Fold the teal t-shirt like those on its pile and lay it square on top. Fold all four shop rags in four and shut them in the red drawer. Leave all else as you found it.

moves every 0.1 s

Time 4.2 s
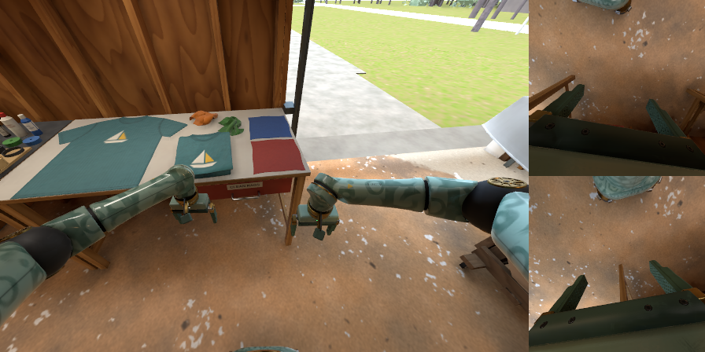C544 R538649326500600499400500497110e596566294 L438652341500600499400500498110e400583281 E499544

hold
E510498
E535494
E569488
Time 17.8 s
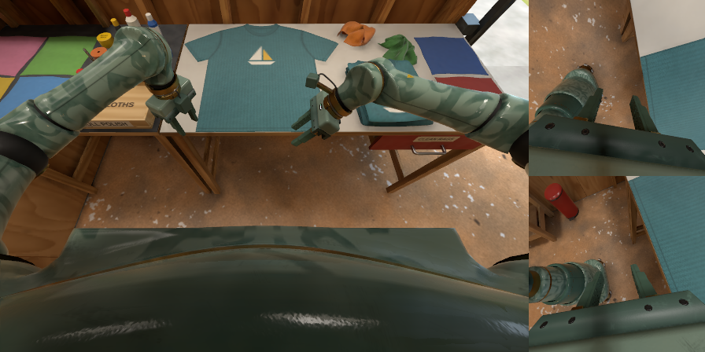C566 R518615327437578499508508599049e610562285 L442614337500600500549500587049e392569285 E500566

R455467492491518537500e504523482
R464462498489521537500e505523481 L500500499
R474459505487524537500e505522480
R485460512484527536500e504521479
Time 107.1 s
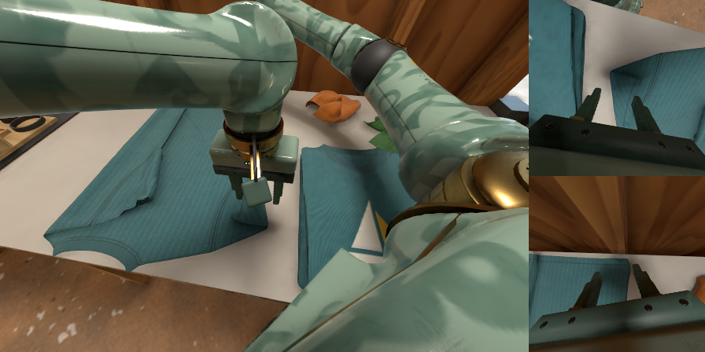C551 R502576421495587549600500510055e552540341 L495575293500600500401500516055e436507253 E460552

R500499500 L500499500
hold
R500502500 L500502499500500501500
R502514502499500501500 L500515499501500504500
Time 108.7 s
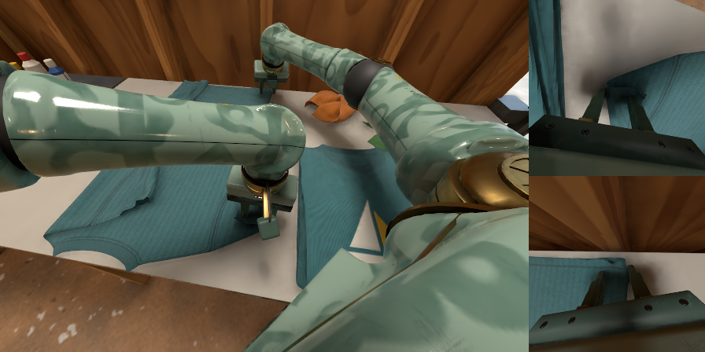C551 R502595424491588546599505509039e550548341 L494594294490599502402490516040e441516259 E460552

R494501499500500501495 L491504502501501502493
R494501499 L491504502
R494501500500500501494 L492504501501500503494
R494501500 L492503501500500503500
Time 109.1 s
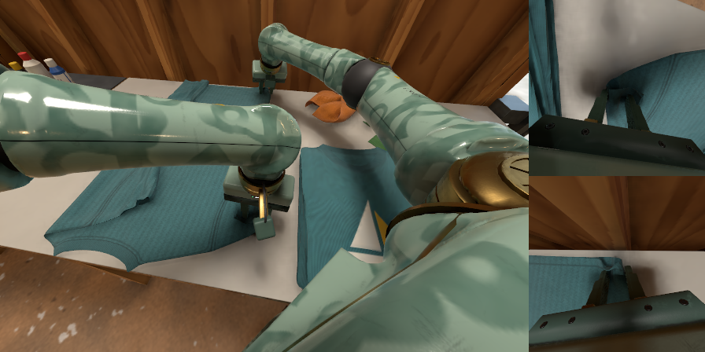C551 R500595424491588546599506509029e550548341 L493594294490599502402489516031e440516258 E460552

R495501500500499500495 L492503501500500502493
R496501500 L492503501
R497501500500500500496 L494503501500500502496
R497500500 L495503501
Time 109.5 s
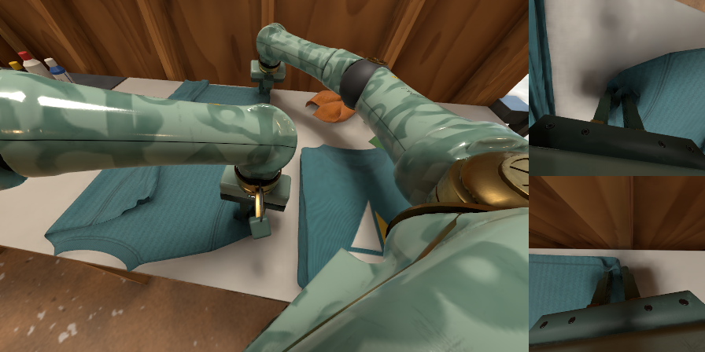C551 R499595424490588547599506510019e549548341 L491594294489599502402488516021e439516258 E460552

R497500500500500500494 L496502501500500501495
R497500500 L495502501
R497501500500500500496 L495502501500500500495
R497500499
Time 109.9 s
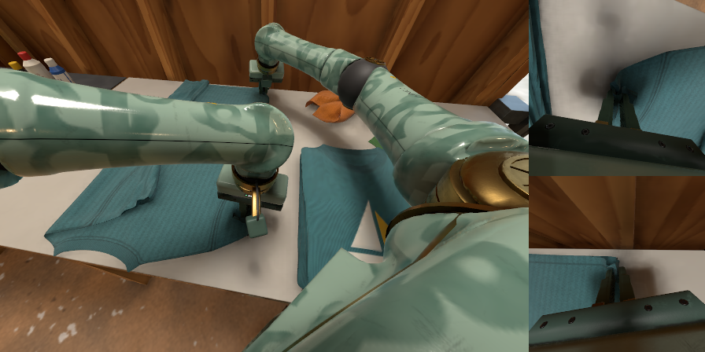C551 R498595424490588547599506509009e548548341 L490594294488599502402488516012e439516258 E460552

R497500499500500500497 L496502500500501500495
hold
R498501500 L498503499
hold
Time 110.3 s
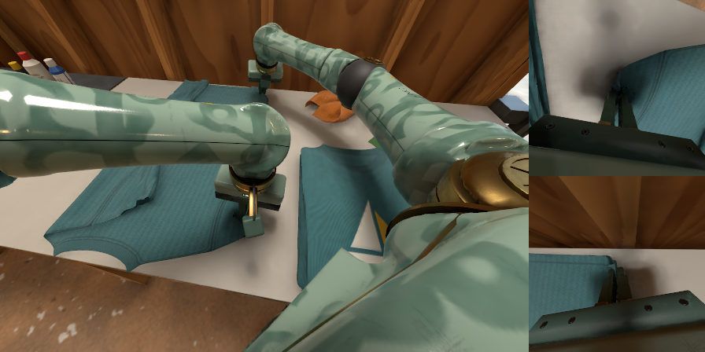C551 R497595424490588547599506509004e547548341 L489594294488599503402487517007e438516257 E460552

L498502500
R499500500
hold
hold
hold
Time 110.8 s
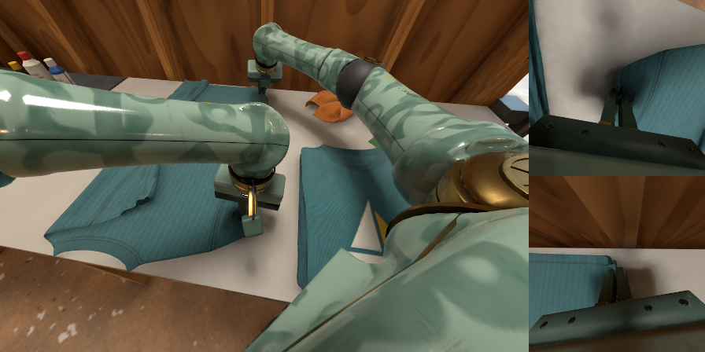C551 R497595423490588547599506509004e547548341 L489594295488599502402488517007e438516257 E460552

R499496500500500499500 L497496500499500498500
R498492501500500498500 L495489500499500495500
R497489501500500497500 L495484500499500494500
R497488500500500497500 L496482499499500494500
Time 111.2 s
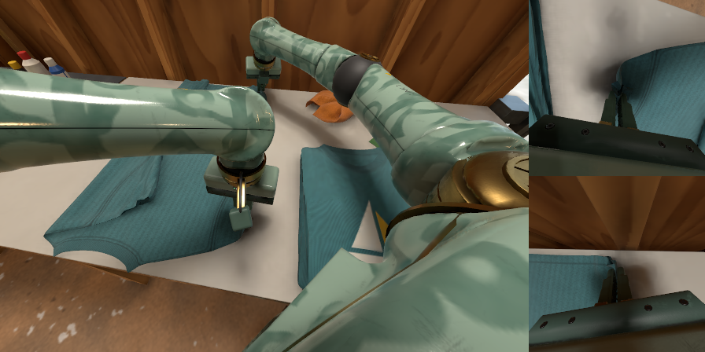C551 R496592424493588546599503510004e545546341 L487590294494600501402494517006e434515256 E460552

R498488500500500497500 L497481500499500495500
R498490500500500497500 L496483501499499495500
R498494499 L498489500
R500497500 L499496500500500499500
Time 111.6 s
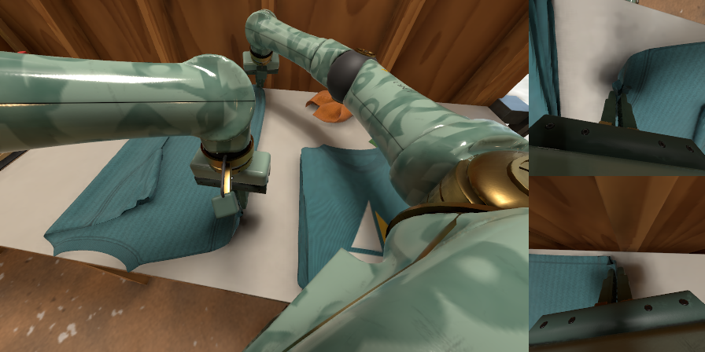C551 R495588424496589546600500510004e542544341 L486584295500600500401500516006e429513254 E460552

hold
hold
hold
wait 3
R498497500501500500500 L495493500
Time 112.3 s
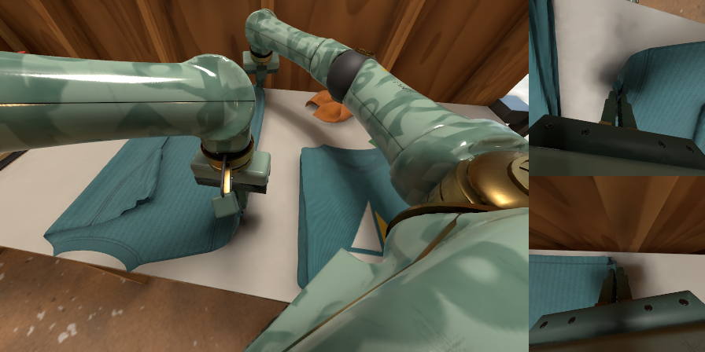C551 R495588424496588546600500510004e541544341 L486584295500600500401500517006e429513253 E460552

R496494500502500500500 L490487501
R494492500502500500500 L487484501
R494493501502500500500 L487484502
R494493502 L487484502
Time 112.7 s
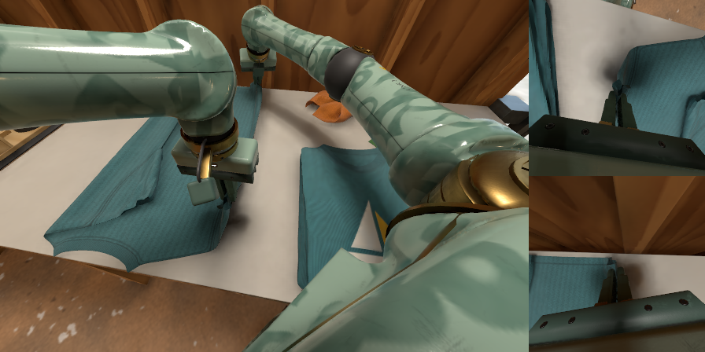C551 R493586425495587549600500510004e540543341 L481578295500600500401500517006e426511251 E460552

R494493501502500500500 L486485502
R492493501502499500500 L483487502
R489494501503499500500 L479489503
R488495501503499501500 L477490504
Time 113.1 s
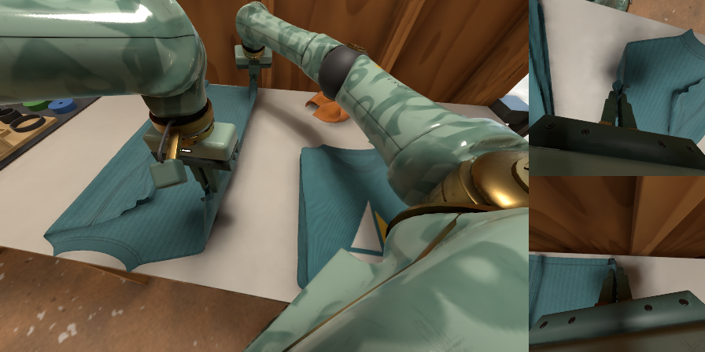C551 R489583425495586551599500511004e536542340 L473572297500600500401500517006e422508248 E460552

R489495501503499501500 L476490504
R489494502502498500500 L477490504
R489495502502498500500 L477491503
R489498501502498500500 L475497503
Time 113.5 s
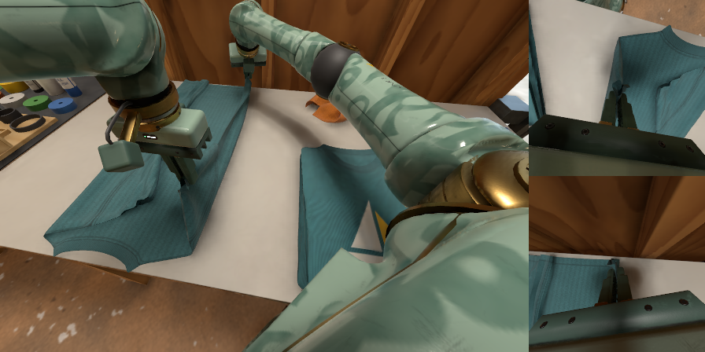C551 R484582426493584554599500513004e532541340 L463569299500600500401500517006e417508245 E460552

R490502501502498500500 L475504504
R490504501502499500500 L475508504
R490505501502499501500 L475508504
R491504501502498501500 L475507504
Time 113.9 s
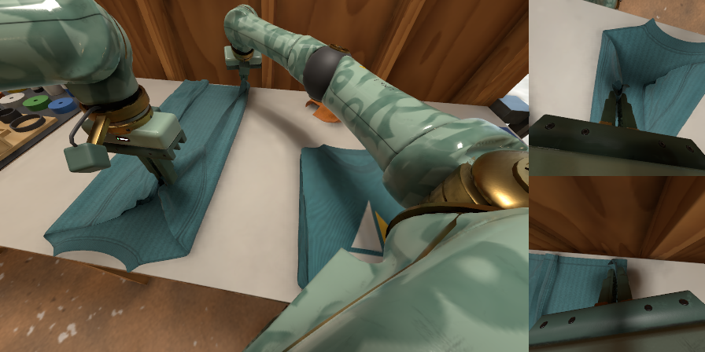C551 R480584427491583556599500515004e529542339 L452572300500600500401500517006e411511242 E460552

R491504501502498500500 L475508504
R491506501 L478513503
R492507501501499500500 L481518502
R493508501 L483520503
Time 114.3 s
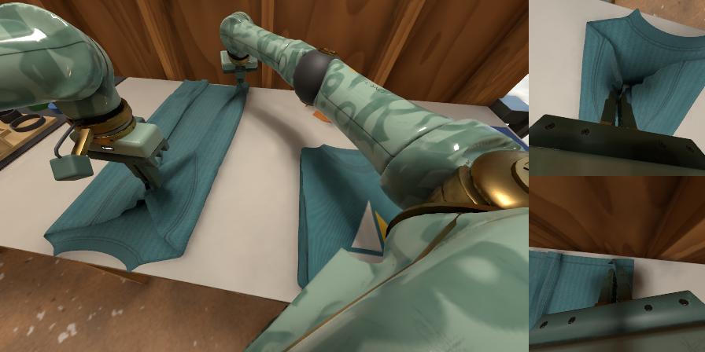C551 R476586428490582557599500517004e524543337 L443578302500600500401500517006e406516240 E460552

R493509501501499501500 L483521503
R492509500 L483521502
R493508500501499500500 L484519502
R496505500 L490512501
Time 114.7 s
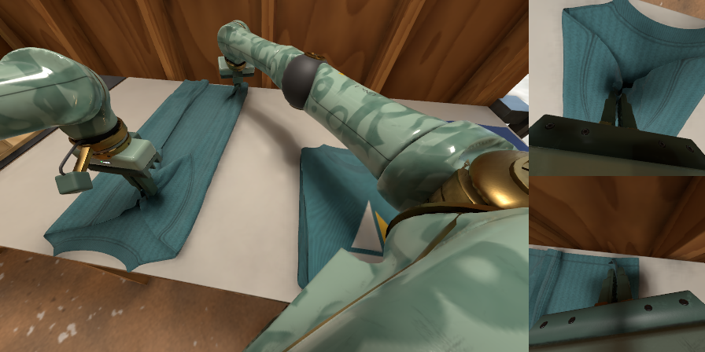C551 R473590428489581558598500518004e519544335 L436587303500600500401500517006e403523240 E460552

hold
hold
hold
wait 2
R500499500501500500500 L495500500
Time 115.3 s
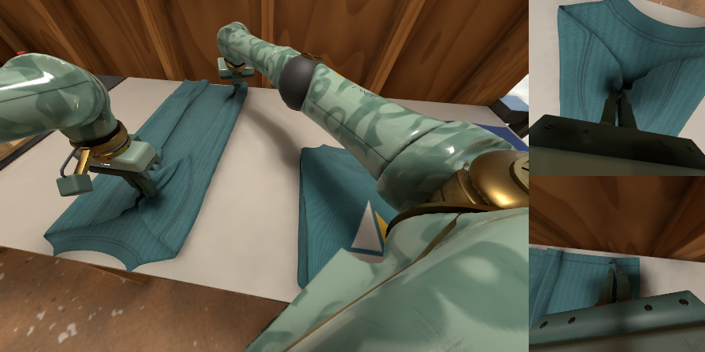C551 R473590428489581558598500518004e517544335 L436587303500600500401500517006e403524240 E460552

R499500500502499500500 L490500501
R499501500502498500500 L487501502
R499500500501498501500 L487501502
R498499500501498501500 L487501501
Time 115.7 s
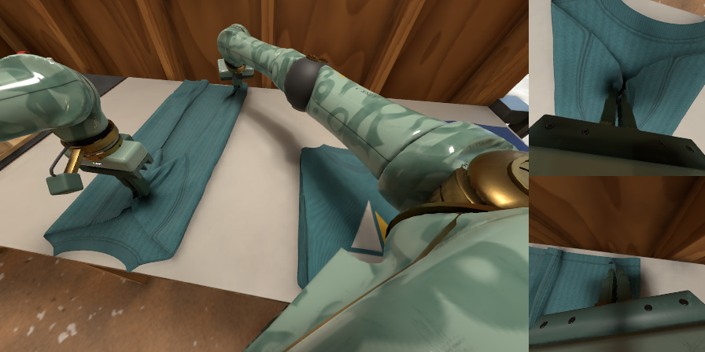C551 R473591428488580559598499520004e520545336 L432587304500600500401500517006e401525239 E460552

R498500499502498501500 L488501501
L492501501
R501500500
hold
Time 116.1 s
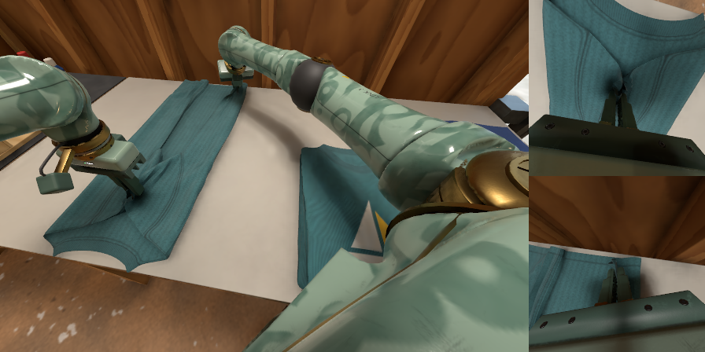C551 R472591428486579560598500522004e522546336 L428588304500600500401500517006e400526238 E460552

hold
hold
hold
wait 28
R500499500500500500507 L500499499500500500505
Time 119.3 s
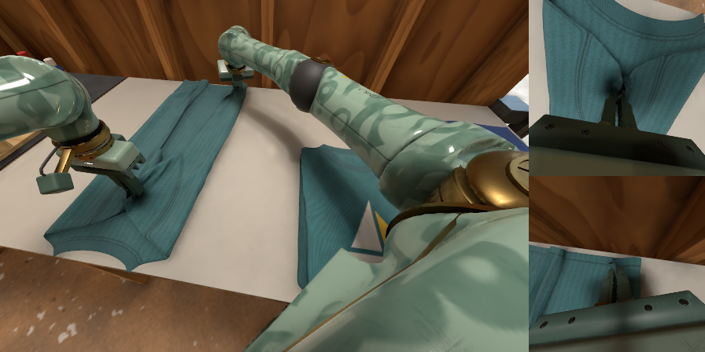C551 R472591428486579560598500522004e522546336 L428588304500600500401500517006e400526238 E460552

R498499500502500500500 L498499500
R495499500504499501514 L495499500500500500511
R494499500506498501500 L494500501
R494499500506498501511 L494499501500500500511
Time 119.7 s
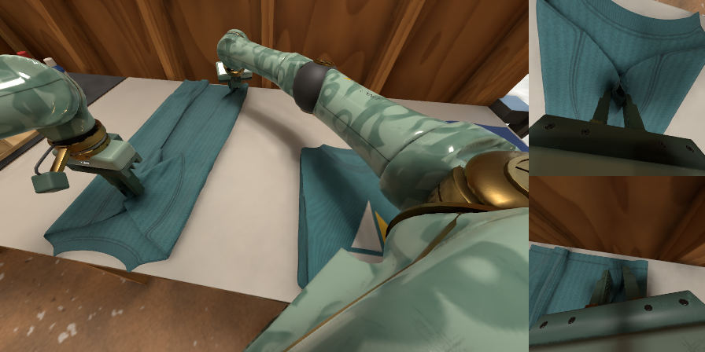C551 R470591428485575565597500524033e524547337 L426588305500600500401500517033e400526238 E460552

R494499499506499502500 L494499500
R493499499505499502500 L493499500
R491498499505498501500 L490499501
R487498499506497501500 L487499502
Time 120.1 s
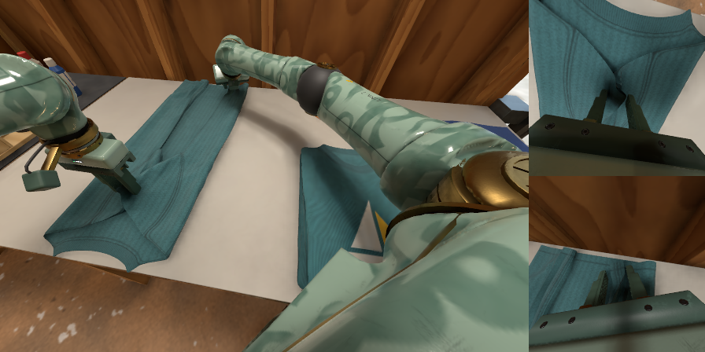C551 R466591428482569570597500526033e526549338 L422588305500600500401500517033e399527237 E460552

R485498499506496502500 L484499502
R484498498505496502500 L484499502
R485497498505497502500 L485499502
R488495497505498501505 L485497502500500501505
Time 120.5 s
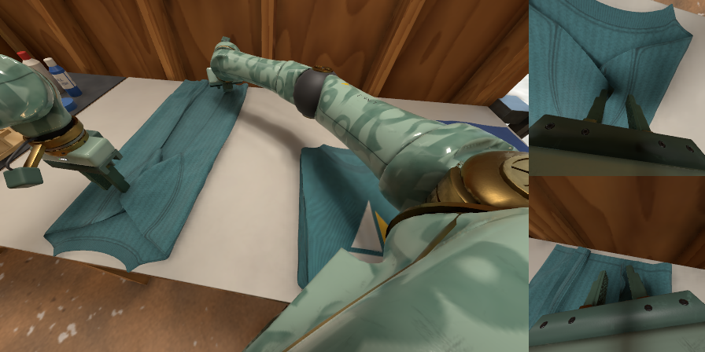C551 R461591428477564573595500530033e525550337 L416588306501600500401501517033e399528236 E460552

R499485492502499501500e514492505 L489487502
R511473485499501500507 L494476502500500500506
R519466481497502499500 L497469501
R519465480495502499506 L497469501500500500505
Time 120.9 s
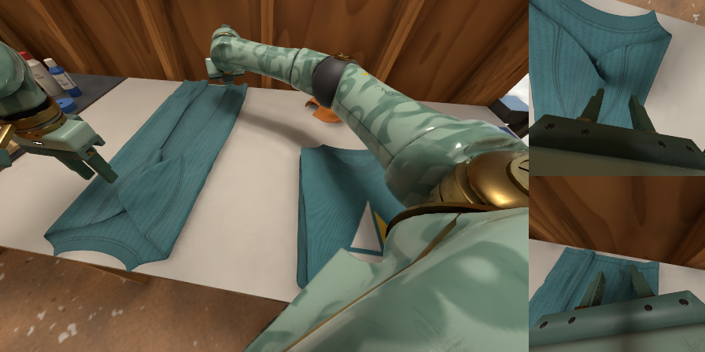C551 R464580422478564573596500529049e534546340 L412578307500600500401501517049e399524236 E460552

R519466480495502499500 L495471502
R519466480495502499505 L496471502500500501506
R520466480495503498500 L496470501
R518467482496503498500 L496472501
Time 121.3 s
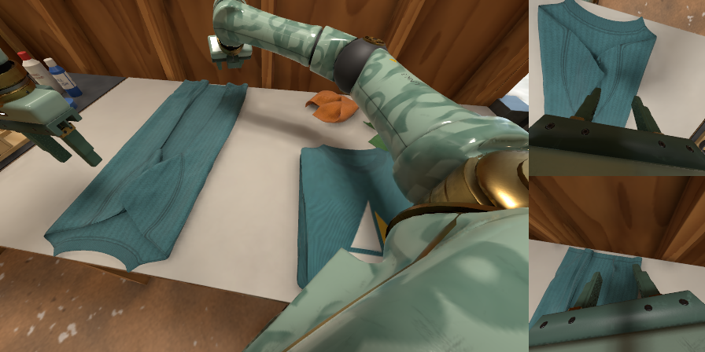C551 R471568415481569570596500526054e544540341 L411568308500600500401500517055e402518237 E460552

R511479488 L498482501
R505492495 L500493500
R501499499499500500500
hold
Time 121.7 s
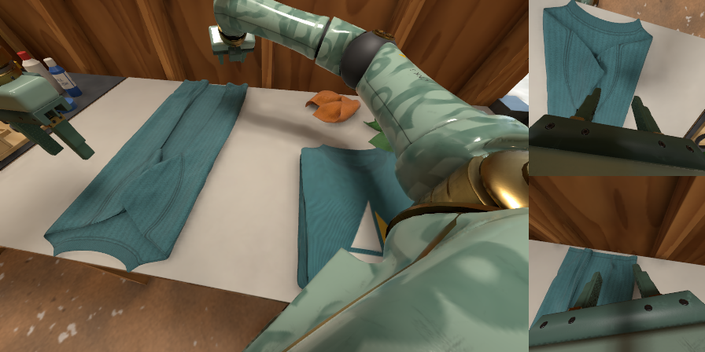C551 R473563412482570569597500525054e546537341 L410563308500600500401500517055e403516237 E460552

R501499496499501500500 L501500498
R502501480496506502500 L503501491501504500500
R502504461492511504500e507495500 L505504482501508501500
R502505450490513505500e507493500 L506505477501509501500
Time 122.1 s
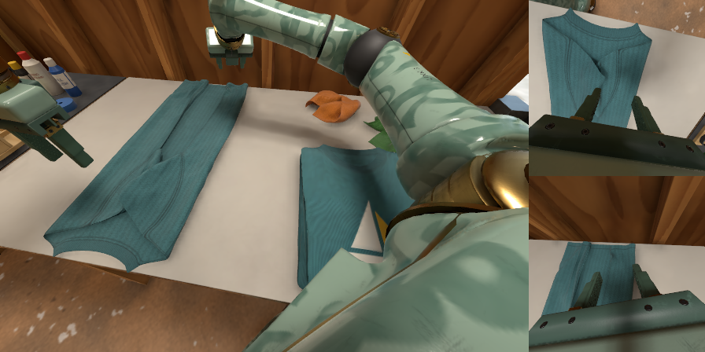C551 R474564402486575565599505515054e548537341 L412564304499600501403499524055e400516234 E460552

R503505449489514505503e504492500 L507505477501509501500
R503506450488514505500 L507505477501510502500
R503507449488514505500 L507505477500510502503
R503506448489514504500 L507504477500510501500
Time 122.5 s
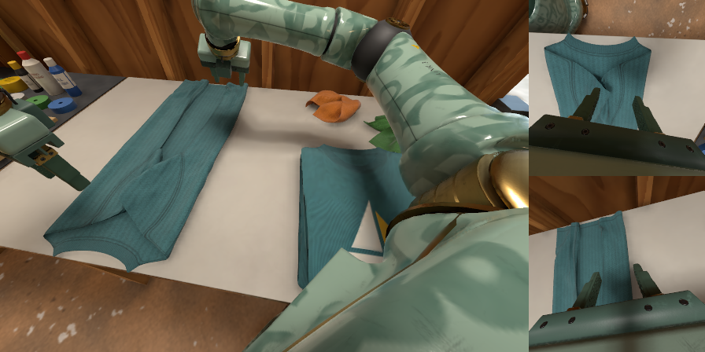C551 R475567381492583555599514494057e550534341 L414567294496600502407496537058e394516226 E460552

R503506449489515504500 L507505478500510501500
R502506449489515505500 L506506478501509501500
R502506449488514505500 L506506478501509501500
R502506448488514505500 L507505477500510501500
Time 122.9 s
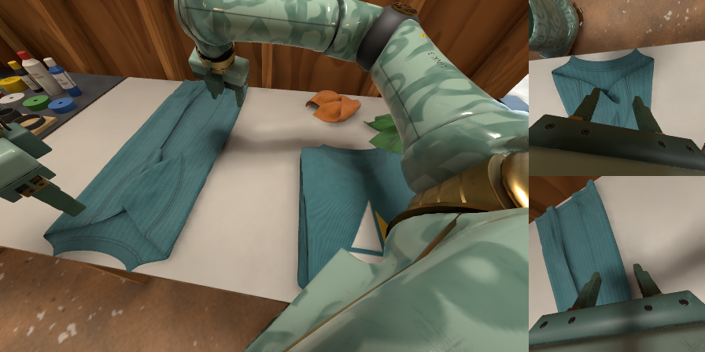C551 R476569360496590544594518472057e550529341 L417569285495600505413494549058e389518219 E460552

R502506448488514505500 L507505477500510502500
R502506448489514505500 L507505478501510502500
R502505447489514504503 L507505478501510501500
R501505447488514504500 L507505478500509501500
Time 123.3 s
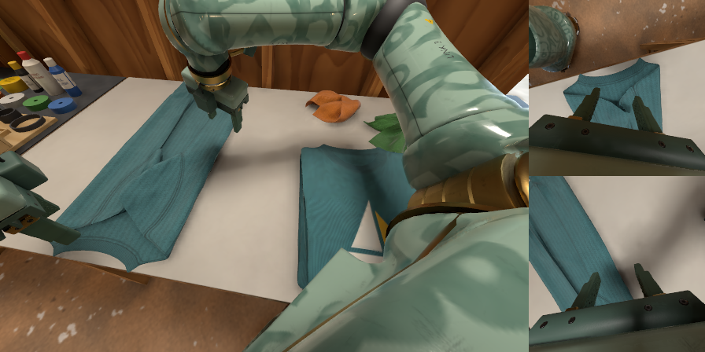C551 R476572339497595531585519451060e548524340 L420572276494600507422491561058e386519212 E460552

R501505447488514505500 L507505477500509501500
R501505449488514505500 L507505478500510501500
R501505448489515505500 L507505478501510501503
R500505448489515505500 L507506478501509501500
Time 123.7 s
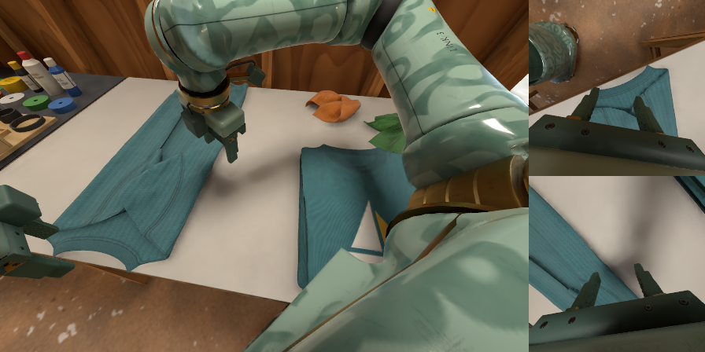C551 R477574318494598517572516432060e546520339 L423574267493599509431489571061e383521206 E460552

R501505451489513505500 L507505479501509501500
R501503468492508503500 L504503486500506501500
R501501487
R500500497
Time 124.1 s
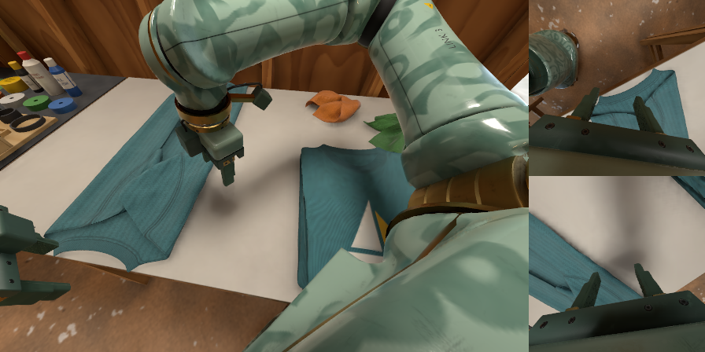C551 R477575308492599510564512424060e543519338 L424575263492599510436488576061e382522202 E460552

hold
hold
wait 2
B500502498
B500507493
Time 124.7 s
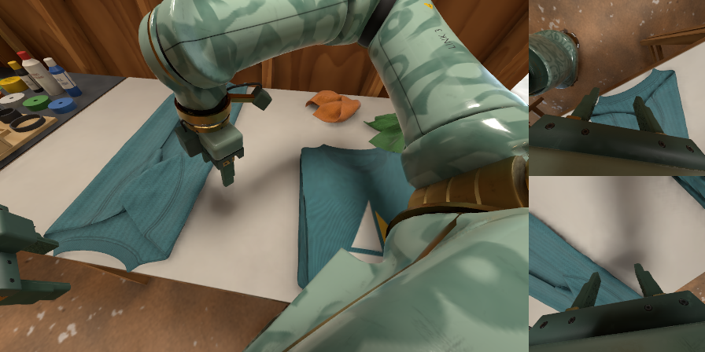C551 R477575307492599509564512424060e543519338 L424575263492599509436488576061e382522202 E460552

B500514486
B500522479
B500530472
B501537464
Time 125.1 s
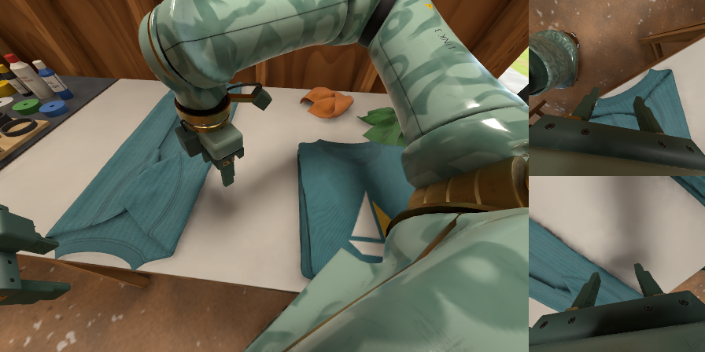C551 R477575307492599509564512424060e543519338 L424575263492599509436488576061e382522202 E460552

B501543458
B502549452
B502555447
B503560442
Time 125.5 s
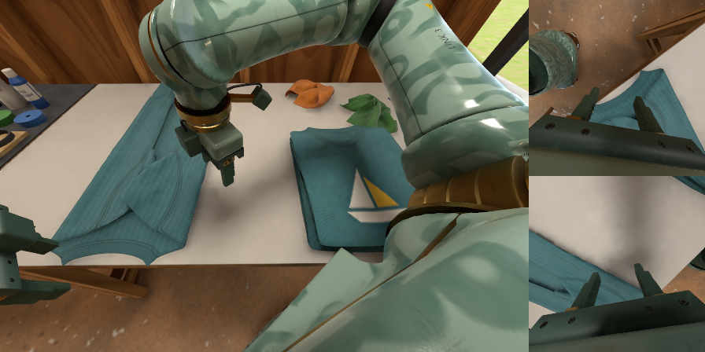C551 R477575307492599509564512424060e544519336 L424575263492599509436488576061e380522203 E460552

B503564438
B503566436
B503568434
B503570432
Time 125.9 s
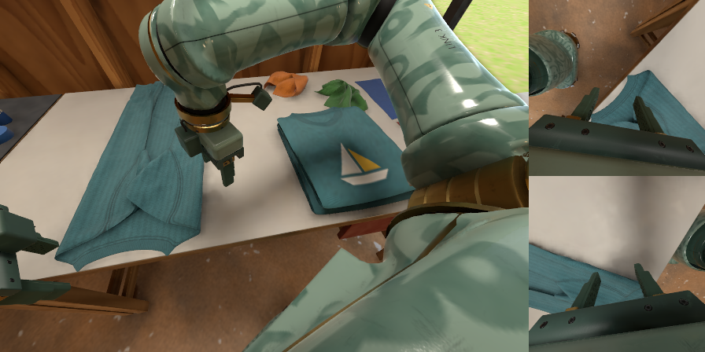C551 R477575307492599509564512424060e543519338 L424575263492599509436488576061e382522202 E460552

B504570432
B504570433
B504569434
B503566436
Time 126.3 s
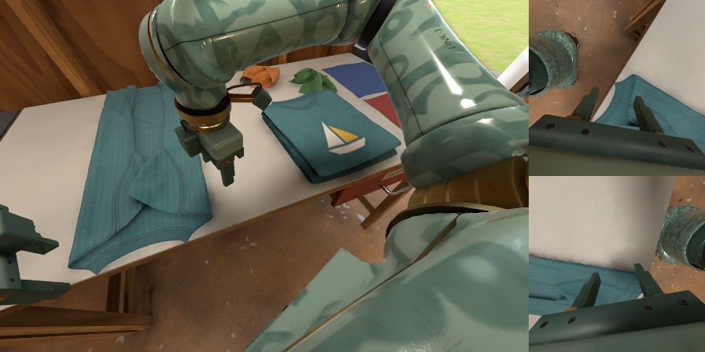C551 R477575307492599509564512424060e544519335 L424575263492599509436488576061e379522203 E460552

B503563439
B502559442
B502554447
B501548453
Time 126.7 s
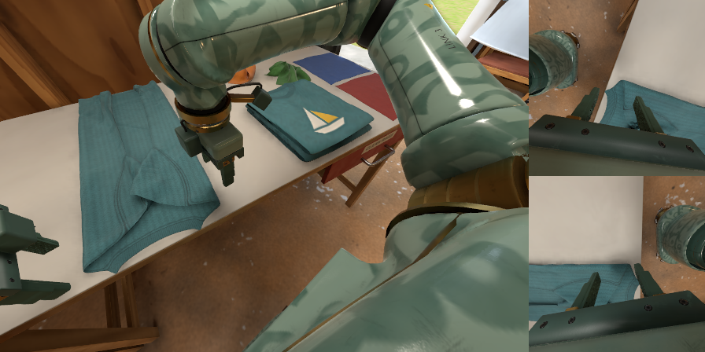C551 R477575307492599509564512424060e544519336 L424575263492599509436488576061e380522203 E460552

B501543459
B501536465
B501529471
B500522479
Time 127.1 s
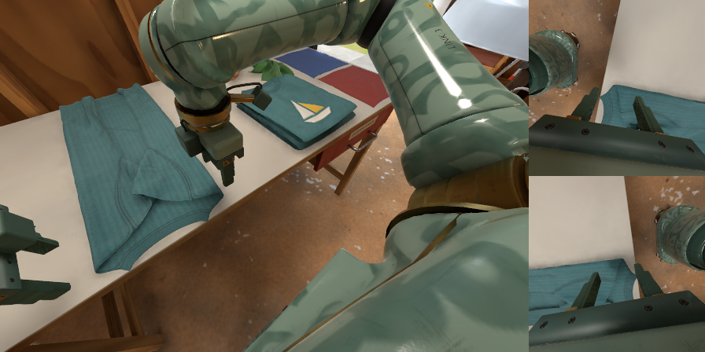C551 R477575307492599509564512424060e544519339 L424575263493599509436488576061e382522202 E460552

B500514486
B500506494
hold
hold
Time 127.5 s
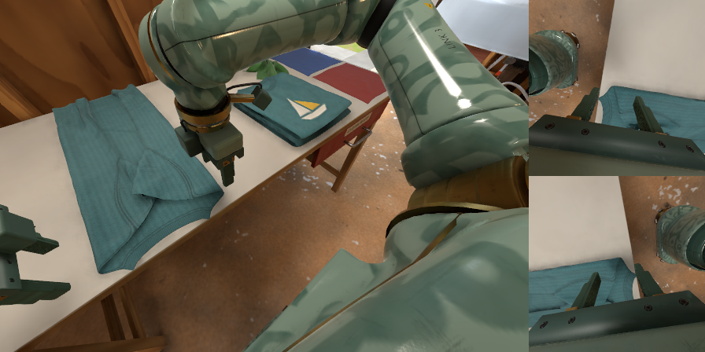C551 R477575307492599509564512424060e543519338 L424575263492599509436488576061e382522202 E460552

hold
hold
R501498499 L501498499
R501491499e502489497 L501491499e503488497
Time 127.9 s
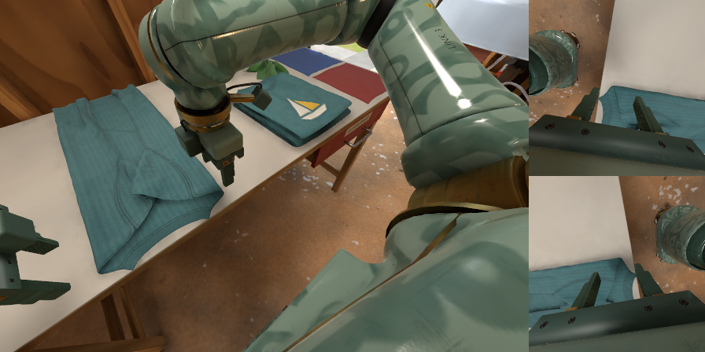C551 R477575307492599509564512424060e543519338 L424575263492599509436488576061e382522202 E460552

R501482499e504479493 L501483499e506477495
R501475498501500501500e505472491 L501475499501500501500e508470493
R502473498e505472491 L502472498e508471493
R500473500e505473491 L500472499e508471493
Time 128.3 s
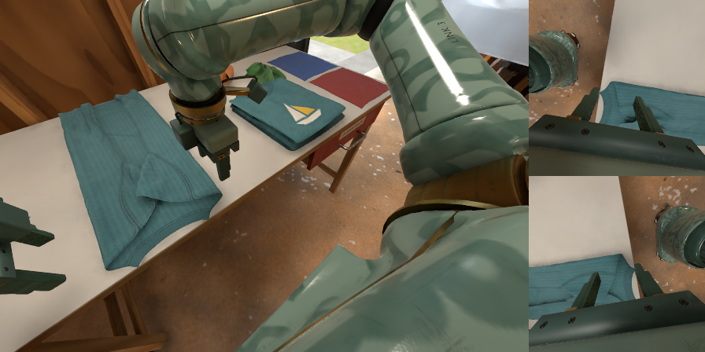C551 R474573310492599510564513424060e543516338 L422573265492599510436487576061e382519203 E460552

R500477500e504476492 L500477500e508474494
R500477500e503476493 L500478500e507475495
R500477500e503476493 L500477500e507476496
R500477500e503476493 L500477500e507476496
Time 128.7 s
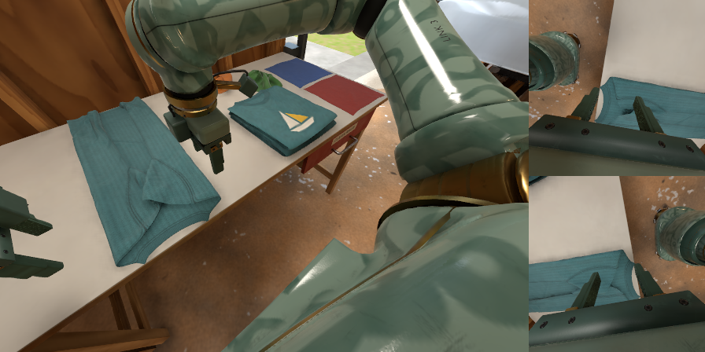C551 R471574314492599510564513424060e541516339 L418574270492599510436487576061e382518205 E460552

R500481500500500500500e502478494 L500481500e506478497
R500486501e501482495 L500487500e505482498
L500494501499500499500e502490499
R500499500
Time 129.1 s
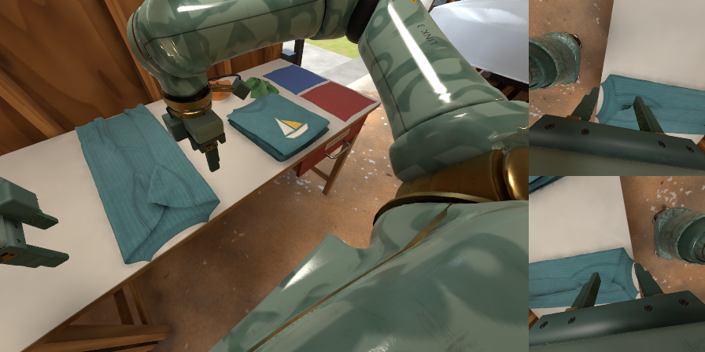C551 R468577318492599510564513424060e539518340 L415577273492599509436488576061e381520207 E460551

R500501500499500499500 L500501500500500500500
hold
hold
E502500
